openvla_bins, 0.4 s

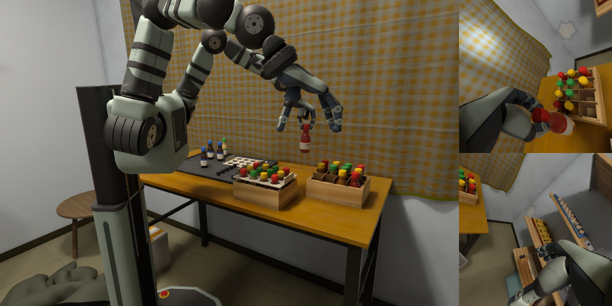R 148 -51 511, 4 96 27, 99 -1 -11, 81, tips 13 -10 103, 18 89 104, 3 90 105, -11 90 102. L 306 -106 1071, 5 96 27, -96 11 -24, 20, tips 12 -22 104, 20 -55 106, 5 -54 105, -8 -36 47. Base. Camera 472, -4 -96 -27

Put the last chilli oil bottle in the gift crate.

128 128 128 128 128 128 255 128 128 128 128 128 128 128 128 128 128 128 128 154 155 96 129 148 133 18 128 128 128 128 128 128 128 128 128 128 128 128 128 128 128
